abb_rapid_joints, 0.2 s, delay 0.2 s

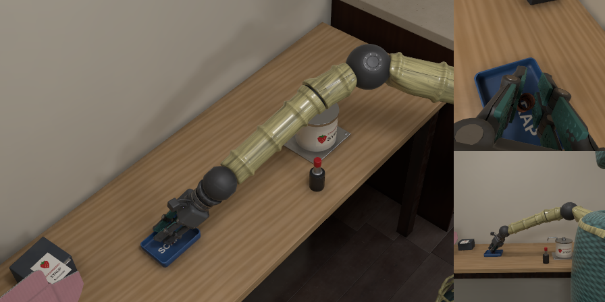R joints 105 -9 58 61 86 33 50, 957 359 50, 59 39 -71, 55 -83 0, 19. Torso joints 503. Base. Camera 272 1220 1502, 33 -60 -73, -91 -41 -7
MoveAbsJ [105.0,-9.0,58.4,61.0,86.2,33.2,49.8], vmax, fine, tool0;
g_MoveTo 19.4;
Set_torso [503.5];
Set_base [0.0,0.0,0.0];

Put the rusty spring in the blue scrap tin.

g_MoveTo 41.5;
